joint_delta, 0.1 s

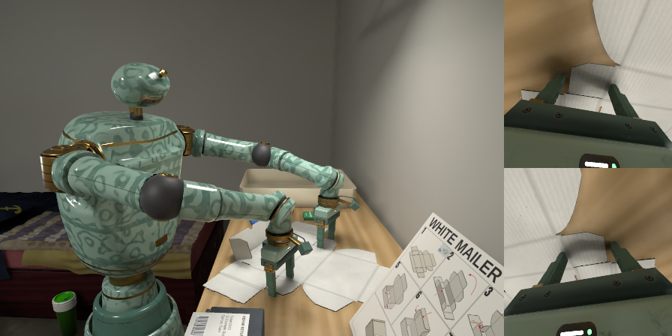R joints 98 13 -106 72 116 -82 97, 571 -47 15, 2 6 -100, -24 -97 -7, 81. L joints 90 27 -89 53 116 -96 41, 639 247 15, -1 -5 -100, -24 -97 5, 81. Torso joints 253. Base. Camera 787 -781 502, -36 90 -23, 93 37 -1

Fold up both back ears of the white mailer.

R497482503482500503499499 L503495491508512505508499 T499 B500500500
